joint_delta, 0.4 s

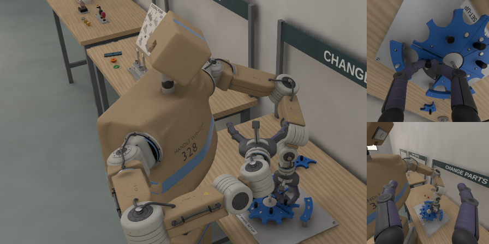R joints 106 56 -95 108 4 55 -167, 321 -87 638, -29 95 -7, 96 29 2, 126, tips 0 -74 146, 0 74 147. L joints 67 33 -99 97 -71 -23 156, 334 238 91, 2 1 -100, -100 -6 -3, 7, tips 0 13 145, 0 -11 146. Torso joints 735. Base. Camera 633 -1120 1365, -38 74 -55, 91 41 -7

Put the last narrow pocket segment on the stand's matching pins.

L488493495479515493484493t500481491i500529484 B500500500
